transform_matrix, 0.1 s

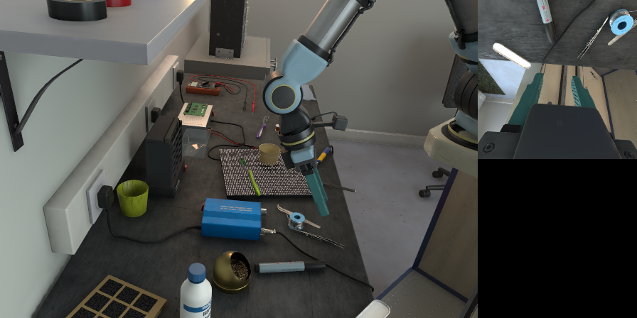R 515 -259 153, -25 39 -89, -76 -64 -6, 42. Camera 1099 95 616, -60 -62 -50, -75 66 8
matrix: 0.594 -0.763 -0.253 0.515 -0.660 -0.643 0.388 -0.259 -0.459 -0.063 -0.886 0.153; gripper: 0.042

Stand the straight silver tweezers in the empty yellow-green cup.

matrix: 0.490 -0.834 -0.254 0.490 -0.702 -0.550 0.452 -0.288 -0.517 -0.043 -0.855 0.120
